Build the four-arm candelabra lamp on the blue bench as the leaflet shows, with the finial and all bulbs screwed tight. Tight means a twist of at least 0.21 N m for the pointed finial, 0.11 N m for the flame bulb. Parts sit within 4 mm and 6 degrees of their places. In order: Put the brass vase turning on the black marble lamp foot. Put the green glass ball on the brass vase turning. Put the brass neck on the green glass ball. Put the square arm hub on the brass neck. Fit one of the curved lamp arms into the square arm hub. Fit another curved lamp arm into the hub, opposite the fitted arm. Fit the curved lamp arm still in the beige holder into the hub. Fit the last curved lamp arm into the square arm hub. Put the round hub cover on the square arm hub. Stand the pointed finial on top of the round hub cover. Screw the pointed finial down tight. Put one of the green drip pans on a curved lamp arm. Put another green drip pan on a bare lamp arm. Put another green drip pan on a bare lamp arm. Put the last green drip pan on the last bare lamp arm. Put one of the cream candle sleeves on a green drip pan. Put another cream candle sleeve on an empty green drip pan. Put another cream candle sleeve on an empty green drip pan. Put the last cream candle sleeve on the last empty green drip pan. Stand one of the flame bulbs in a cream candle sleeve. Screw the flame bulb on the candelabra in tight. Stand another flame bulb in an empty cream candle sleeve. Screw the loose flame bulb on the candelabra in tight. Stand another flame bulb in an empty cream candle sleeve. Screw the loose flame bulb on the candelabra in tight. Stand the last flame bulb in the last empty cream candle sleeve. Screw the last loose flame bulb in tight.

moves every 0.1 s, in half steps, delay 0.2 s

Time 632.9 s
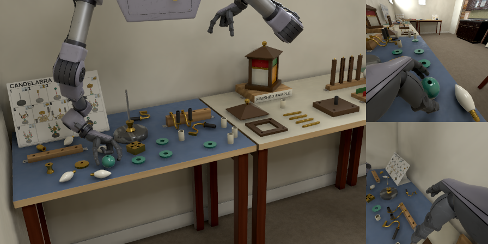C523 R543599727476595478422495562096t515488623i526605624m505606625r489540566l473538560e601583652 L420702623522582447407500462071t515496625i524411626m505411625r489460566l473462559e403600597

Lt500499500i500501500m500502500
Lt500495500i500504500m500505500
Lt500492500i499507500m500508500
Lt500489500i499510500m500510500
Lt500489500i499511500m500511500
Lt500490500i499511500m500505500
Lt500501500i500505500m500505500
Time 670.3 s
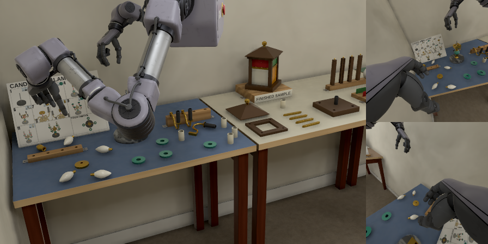C523 R425615679517595472423495436038t515520624i523574625m505574625r489540566l473537560e509599721 L405615552525595521553505416074t515498625i524409626m505409626r489460566l473463559e472598486

hold
R529528510498498494500
R558556522493494490500
R572570529493492488500
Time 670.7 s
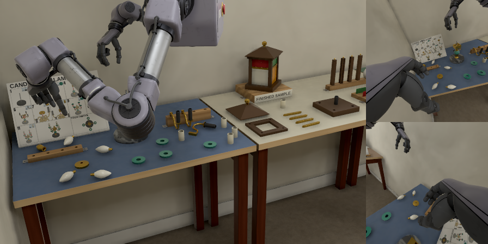C523 R427617680519594472424496436039t515520624i523574625m505574625r489540566l473537560e512597723 L405615552525595521553505416074t515498625i524409626m505409626r489460566l473463559e473599486

R572570529491492489500
R570566527491494489500
R572566529493494488500
R570568529493494488500
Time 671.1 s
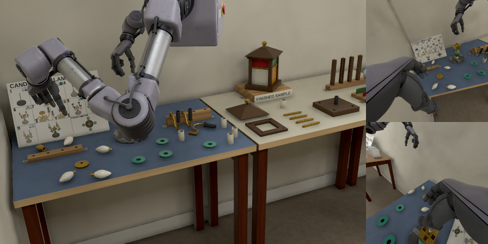C523 R442631685528590468427498432039t515520624i523574625m505574625r489540566l473537560e525582732 L405615552525595521553505416074t515498625i524409626m505409626r489460566l473463559e473598486

R570568527493492488500
R570566527493492488500
R570566527493492488500
R570568527493494487500
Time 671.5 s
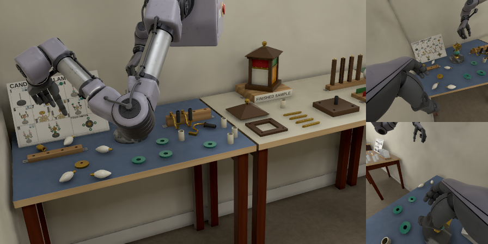C523 R458646691537586465431500428039t515520624i523574625m505574625r489540566l473537560e531577733 L405615552525595521553505416074t515498625i524409626m505409626r489460566l473463559e473599486

R570568525493494487500
R570570525493492488500
R568570525493492488500
R564576521493492487500
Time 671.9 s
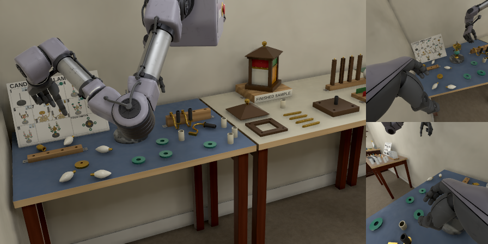C523 R473660697546580462434502425039t515520624i523574625m505574625r489540566l473537560e536584728 L405615552525595521553505416074t515498625i524409626m505409626r489460566l473463559e473599486

R557574514493492488500
R535548505495494492500
R514518503
hold
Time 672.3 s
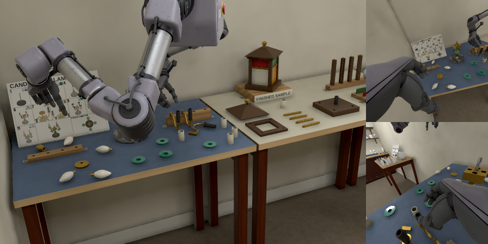C523 R485674699554574459438502422039t515520624i523574625m505574625r489540566l473537560e537595719 L405615552525595521553505416074t515498625i524409626m505409626r489460566l473463559e473599486

hold
R507530491
R515560485
R517562481
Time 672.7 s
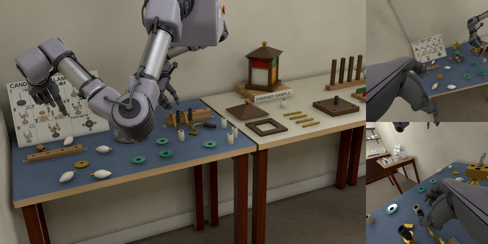C523 R485676700554574461438503421039t515520624i523574625m505574625r489540566l473537560e537597717 L405615553525595521553505416074t515498625i524409626m505409626r489460566l473463559e473599486

R513546489
R510530495
R506518496
R502508498
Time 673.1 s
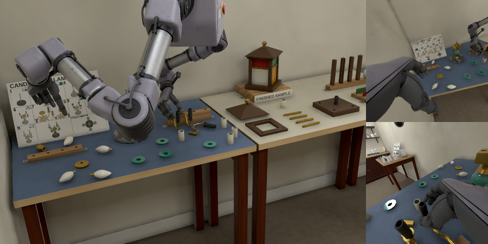C523 R489686696554574460438503421039t515520624i523574625m505574625r489540566l473537560e535605710 L405615553525595521553505416074t515498625i524409626m505409626r489460566l473463559e473599486

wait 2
R500500500
Rt500502500i500498500m500498500
Rt500505500i499495500m500495500
Rm500495500
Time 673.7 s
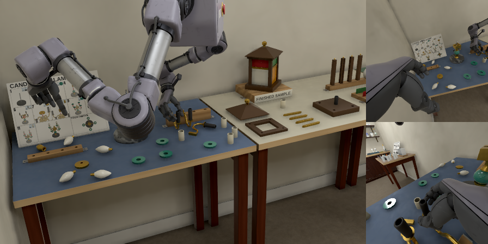C523 R489687696554574460438503421038t515520624i523573625m505574625r489540566l473537560e535606709 L405615552525595521553505416074t515498625i524409626m505409626r489460566l473463559e473599486

Rt500505500i499494500m500495500
Rt500504500i499494500m500495500
Rt500504500i499494500m500495500
Rt500504500i499494500m500494500
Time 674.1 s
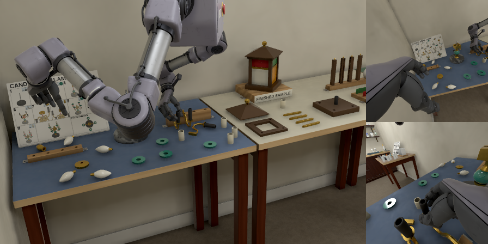C523 R489687696554574460438503421025t515526624i522566626m505567626r489540566l473537560e535606709 L405615552525595521553505416074t515498625i524409626m505409626r489460566l473463559e473599486

Rt500504500i499494500m500494500
Rt500504500i499494500m500494500
Rt500504500i500499500m500494500
Rt500506498i500495498m500497498
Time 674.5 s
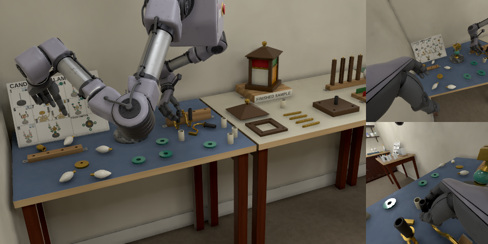C523 R489687696554574460438503421015t515530625i522560626m505561626r489540566l473537560e535606709 L405615552525595521553505416074t515498625i524409626m505409626r489460566l473463559e473599486

Rt501519493i499489495m500492495r500500497l500500498
Rt503530487i499483493m500486492
Rt504532486i499482493m500485492r500500497l500500497
Rr500500497
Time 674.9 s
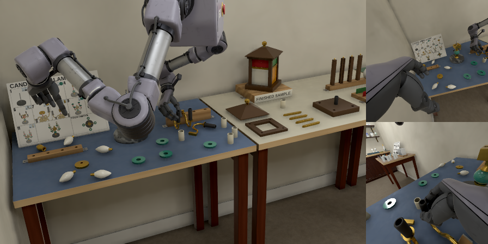C523 R489687696554574460438503421012t515532624i522559625m505559625r489540564l473537558e535606709 L405615552525595521553505416074t515498625i524409626m505409626r489460566l473463559e473599486

Rr500500497l500500498
Rr500500497l500500498
Rr500500497l500500498
hold
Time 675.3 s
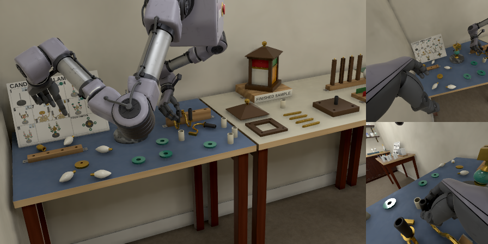C523 R489687696554574460438503421011t515533624i522559626m505559625r489540560l473537555e535606709 L405615552525595521553505416074t515498625i524409626m505409626r489460566l473463559e473599486

R500494500r500501497l500501498
R500458500500502500500
R499424492500504500500
R499422466500516500500r500501499l500501498
R493442434498530500500
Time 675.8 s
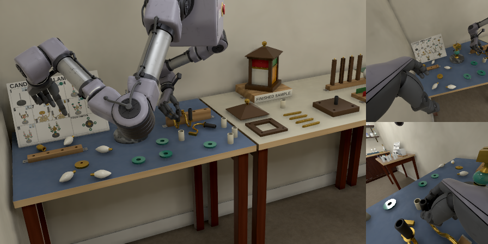C523 R489682696554574460438503422011t515533624i521559625m505559625r488541557l473538553e539599715 L405615552525595521553505416074t515498625i524409626m505409626r489460566l473463559e473598486

R482452423496536500500
R464450429496538500500
R449450438498540500500
R442454444498540502500
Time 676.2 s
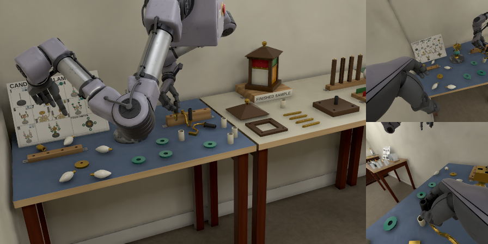C523 R486669683545574450424503436011t515533624i521559625m505559625r488542556l472539551e547585723 L405615552525595521553505416074t515498625i524409626m505409626r489460566l473463559e473599486

R434456451498540502500
R429456459498538502500
R423458464498538502500
R419460468498538502500
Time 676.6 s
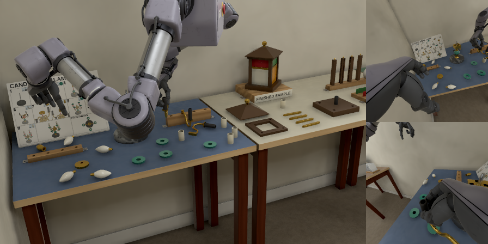C523 R473660672529574439409502459011t515533624i521559625m505559625r488542556l472539551e548582724 L405615552525595521553505416074t515498625i524409626m505409626r489460566l473463559e473599486

R416462474498540502500
R414464481498540502500
R415466485498538502500
R411466489498538502500
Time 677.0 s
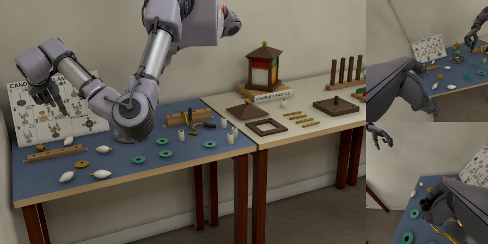C523 R455651666511573433401501484011t515533624i521559625m505559625r488542556l472539551e551594712 L405615552525595521553505416074t515498625i524409626m505409626r489460566l473463559e473599486

R411468495500538502500
R410470501500540500500
R412474509500538500500t506531486i498482492r500501500l500501499
R411476517500538502500
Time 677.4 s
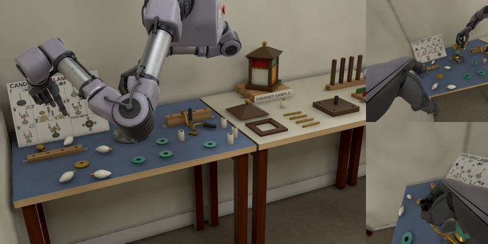C523 R437644664493573432401500511011t515533624i521559625m505559625r488542556l472539551e545612692 L405615552525595521553505416074t515498625i524409626m505409626r489460566l473463559e473599486

R416482527500538502500
R422486532500536500500
R437494539500532500500
R449498546500528502500
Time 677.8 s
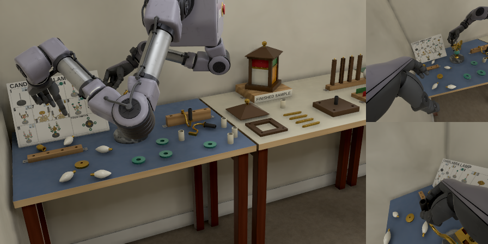C523 R416639669472572436408500540011t516533624i521559625m505559625r488543556l472540550e532623676 L405615552525595521553505416074t515498625i524409626m505409626r489460566l473463559e473599486

R466506553500526502500
R476508554500526500500
R487506537
hold
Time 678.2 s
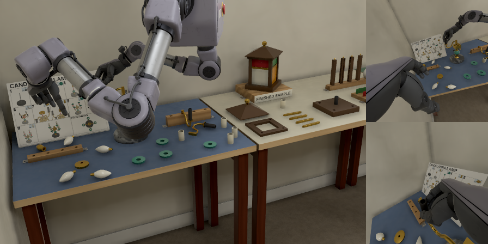C523 R408640678461571441416500555011t516533624i521559625m505558625r488543556l472540550e526624677 L405615552525595521553505416074t515498625i524409626m505409626r489460566l473463559e473599486

R498502502502502500500
hold
hold
R500516500504496502500
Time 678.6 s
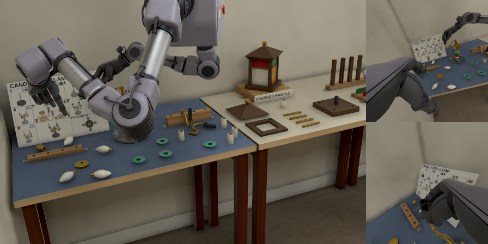C523 R407640681459571443419500559011t516533624i521559625m505558625r488543556l472540550e525624677 L405615552525595521553505416074t515498625i524409626m505409626r489460566l473463559e473599486

R500530498508492503500
R500524498508494503500
hold
hold
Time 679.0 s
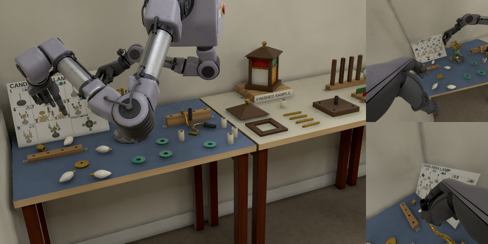C523 R407644681459573445417497556011t516533624i521559625m505558625r488543556l472540550e526624675 L405615552525595521553505416074t515498625i524409626m505409626r489460566l473463559e473599486

R500500500
R500500500500500498500t503531486m500487494
R498500502498500498500
R498500502498500498500
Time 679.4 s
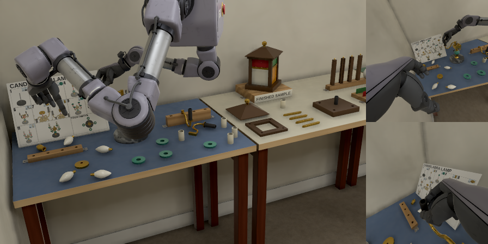C523 R407645681460573445417496556011t516533624i521559625m505558625r488543556l472540550e526624675 L405615552525595521553505416074t515498625i524409626m505409626r489460566l473463559e473599486

R500504502498500498500
R500506500
R500506500
R500506500
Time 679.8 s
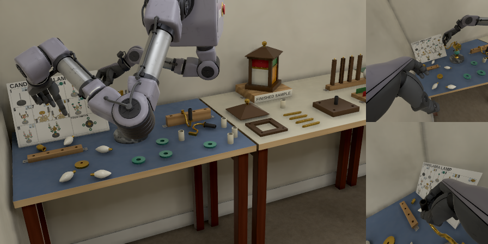C523 R406645681460573444417498556011t515533624i521559625m505559625r488543556l472540550e525624676 L405615552525595521553505416074t515498625i524409626m505409626r489460566l473463559e473599486

R500508500
R500508500
R500508500
R500508500
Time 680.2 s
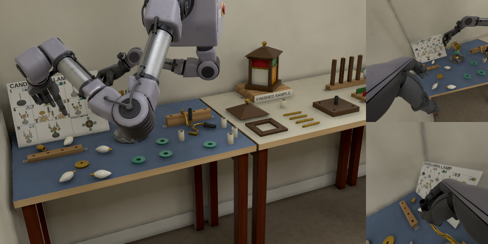C523 R406647681460573444417498556011t515533624i521559625m505559625r488543556l472540550e525624675 L405615552525595521553505416074t515498625i524409626m505409626r489460566l473463559e473599486

hold
hold
hold
R500492502
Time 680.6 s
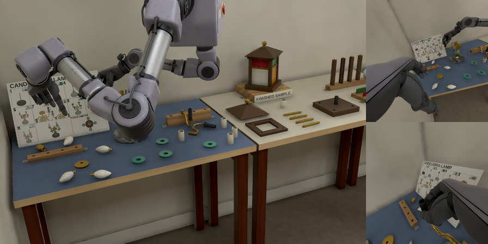C523 R406648681460573444417498556011t515533624i522559625m505559625r488543556l472540550e525624675 L405615552525595521553505416074t515498625i524409626m505409626r489460566l473463559e473599486

R500482500
R500474500
R500472500
R500480500
R500492500
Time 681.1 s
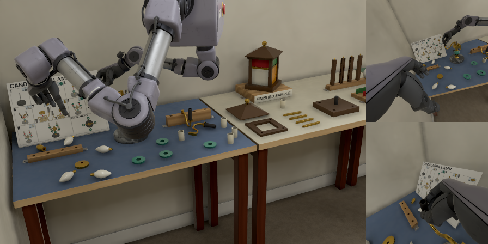C523 R406644681460573444417498556011t515533624i521559625m505559625r488543556l472540550e525624677 L405615552525595521553505416074t515498625i524409626m505409626r489460566l473463559e473599486

hold
hold
R500508500502502498500
R500516498502504496500
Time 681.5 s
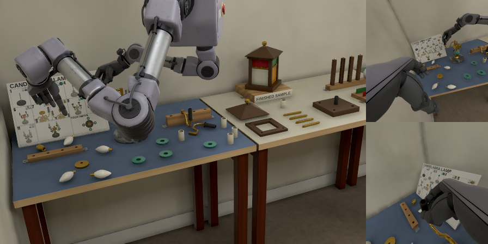C523 R406642681460573444417498556011t515533624i521559625m505559625r488543556l472540550e525624677 L405615552525595521553505416074t515498625i524409626m505409626r489460566l473463559e473599486

R500514496
R500506500502502498500
hold
hold
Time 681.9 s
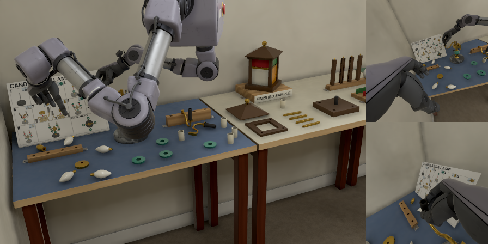C523 R406644681461574446418499557011t515533624i521559625m505559625r488543556l472540550e524625674 L405615552525595521553505416074t515498625i524409626m505409626r489460566l473463559e473599486

R500500498502500502500
hold
R500502498502500502500
R500504500
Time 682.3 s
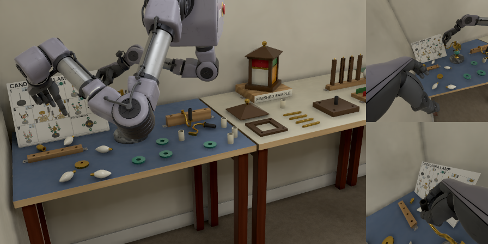C523 R406645681460575447418498558011t515533624i521559625m505559625r488543556l472540550e525625673 L405615553525595521553505416074t515498625i524409626m505409626r489460566l473463559e473599486

R500506500
R500508500
R500508500
R500508500
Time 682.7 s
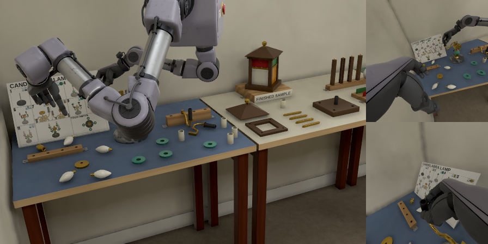C523 R406646681460575447418497558011t515533624i521559625m505559625r488543556l472540550e525625672 L405615552525595521553505416074t515498625i524409626m505409626r489460566l473463559e473599486

R500508500
R500506500
R500504500
hold
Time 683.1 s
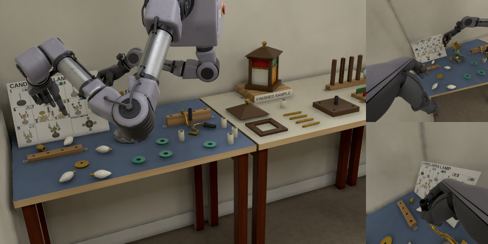C523 R406647681460575447418497558011t515533624i521559625m505559625r488543556l472540550e525625672 L405615552525595521553505416074t515498625i524409626m505409626r489460566l473463559e473599486

hold
hold
R500508502498500502500
R500516502496500502500
R500520502496500502500
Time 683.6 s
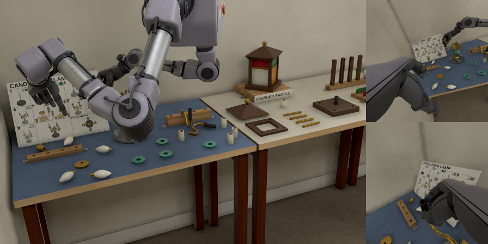C523 R406648681460575447418497558011t515533624i521559625m505559625r488543556l472540550e525625672 L405615552525595521553505416074t515498625i524409626m505409626r489460566l473463559e473599486

R498516500
R500514500t505531486m500486493
R500512500
hold
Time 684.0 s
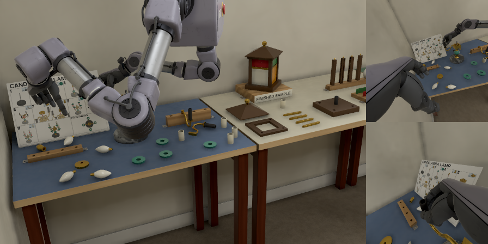C523 R406652681459573446418497558011t515533624i521559625m505559625r488543556l472540550e526625672 L405615552525595521553505416074t515498625i524409626m505409626r489460566l473463559e473599486

hold
hold
Rt503524491i499486495m500489496
Rt501508498i500495499m500496499
Rt500499500i500501500m500501500
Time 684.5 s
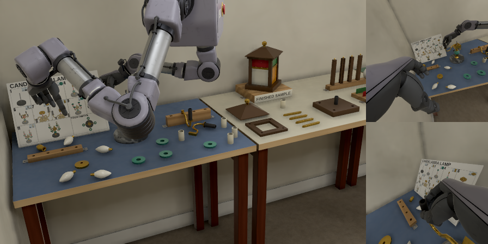C523 R406653681459573446418497558011t516533624i522559625m505559625r488543556l472540550e526625672 L405615552525595521553505416074t515498625i524409626m505409626r489460566l473463559e473599486

hold
Ri500501499m500501499
Rt500500499
Rt500498500i500502500m500503500
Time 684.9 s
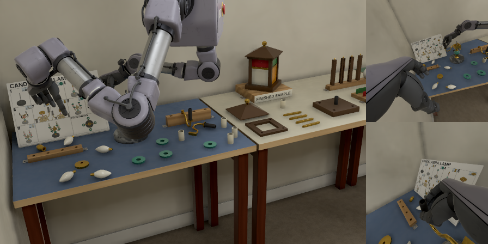C523 R406653681459573446418497558016t515530624i522562625m505561625r488543556l472540550e526625672 L405615552525595521553505416074t515498625i524409626m505409626r489460566l473463559e473599486

Rt500494500i501507500m500508500r500499503l500499503
Rt500491500i501511500m500511500r500499505l500499504
R502494502500502500500t500491500i501510500m500510500r500499505l500499505
R515460511500506496500r500499505l500499505
R534428519501514492500r500499504l500499504
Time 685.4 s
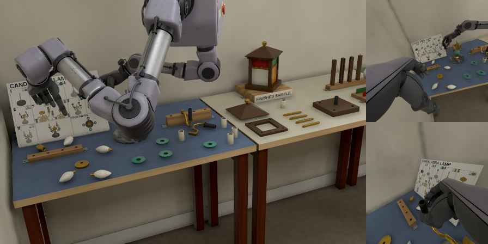C523 R406653681458573446419497558031t515524624i523570625m505570625r488542560l473539553e526625672 L405615552525595521553505416074t515498625i524409626m505409626r489460566l473463559e473599486

R564434523503522486500r500499504l500499503
R590462521503530482500l500499502
R606492520502532480500
R608510520505532482500
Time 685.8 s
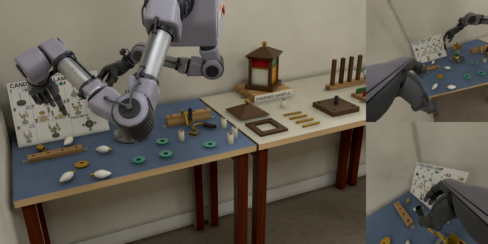C523 R416641685458577452426502567039t515520624i523574625m505574625r489541565l473538558e536622676 L405615553525595521553505416074t515498625i524409626m505409626r489460566l473463559e473599486

R608522518504532480500
R606530516502534480500
R604536518502534480500
R608540518504534480500
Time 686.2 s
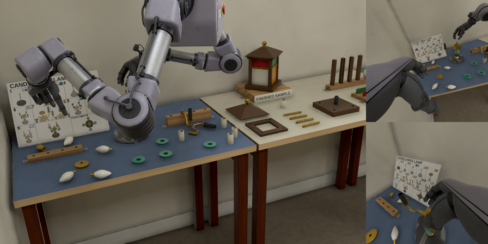C523 R438643690459584464445509583039t515519624i523574625m505574625r489541566l473537559e554615672 L405615552525595521553505416074t515498625i524409626m505409626r489460566l473463559e473598486

R606542518504532480500
R604544516504532480500
R602544516502532480500
R600546516502532480500
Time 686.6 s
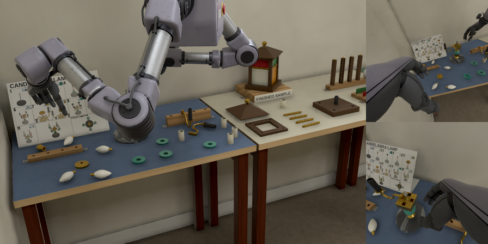C523 R460652694464590476468512594039t515519624i523574625m505574625r489541566l473537559e568605666 L405615552525595521553505416074t515498625i524409626m505409626r489460566l473463559e473599486

R600548518504534480500
R600550516504534480500
R595550515504532480500
R598552517504532480500
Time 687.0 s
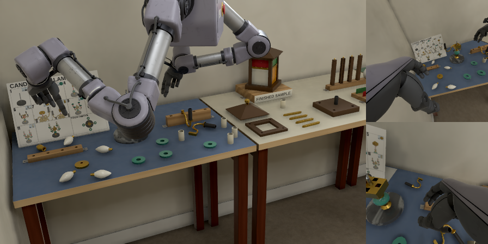C523 R484663699473595487496513599039t515519624i523574625m505574625r489541566l473537559e577597662 L405615552525595521553505416074t515498625i524409626m505409626r489460566l473463559e473599486

R596554517504534480500
R592554517502534480500
R592556517502534480500
R594558517504532480500
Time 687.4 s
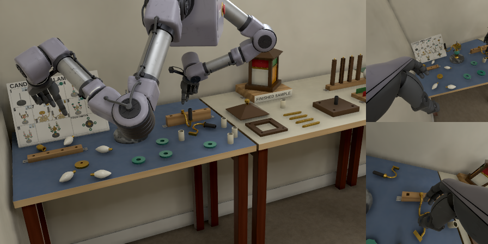C523 R502672702484598494519509598039t515519624i523574625m505574625r489541566l473537559e580593662 L405615552525595521553505416074t515498625i524409626m505409626r489460566l473463559e473599486

R585564513504532480500
R575566512505532482500
R543540507503520488500
R516514503
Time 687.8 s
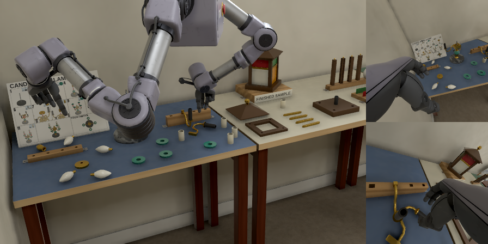C523 R522686706497600499542502591039t515519624i523574625m505574625r489541566l473537559e579595663 L405615552525595521553505416074t515498625i524409626m505409626r489460566l473463559e473599486

hold
hold
R498532500
R500564500498500500500
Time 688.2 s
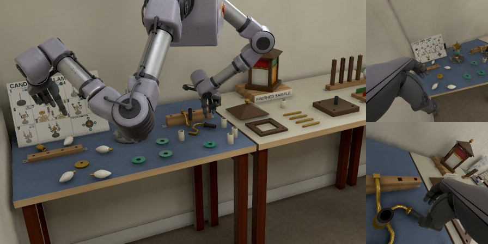C523 R526689706500600500548500588039t515519624i523574625m505574625r489541566l473537559e578596663 L405615552525595521553505416074t515498625i524409626m505409626r489460566l473463559e473599486

R500566500
R500548500
R500532500
R500522498
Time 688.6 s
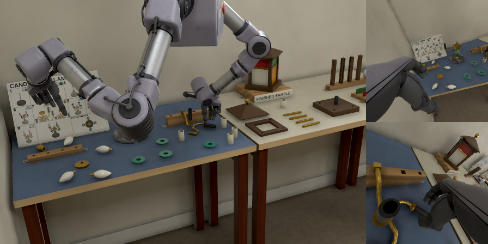C523 R526700706500600499547501588039t515519624i523574625m505574625r489541566l473537559e573602661 L405615552525595521553505416074t515498625i524409626m505409626r489460566l473463559e473599486

hold
hold
hold
Rt500503500i500496500m500497500
